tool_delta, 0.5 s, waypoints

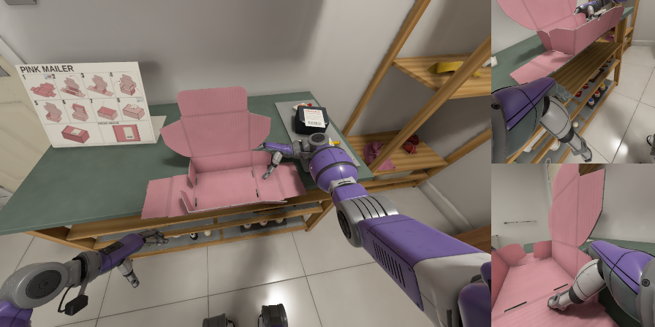R 42 498 382, -65 65 -39, -72 -36 59, 82, tips 33 1 125, 21 100 125, 4 97 125, -12 94 122. L -275 560 87, 26 96 -14, -37 -3 -93, 96, tips 15 12 123, 21 -106 124, 4 -106 125, -13 -107 122. Base. Head -9 52. Camera 1269, 0 78 62, 100 0 0

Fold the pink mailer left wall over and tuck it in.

R497496507499498498506t482493500i500498501m500500500r500500500 L505467533576512519500t500500500i500501500m500500500 B500500500
